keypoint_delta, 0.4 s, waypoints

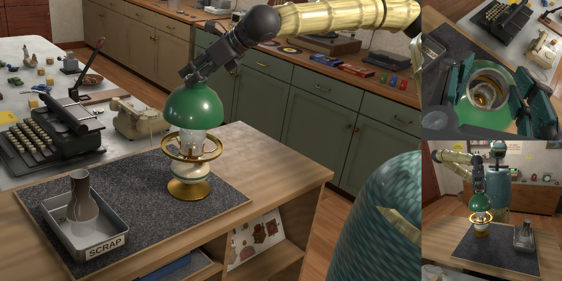R -13 362 1059, -64 69 33, 46 0 89, 58. Camera 742, 4 47 88, 100 -8 0

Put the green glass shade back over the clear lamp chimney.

R499537502508503511496503488
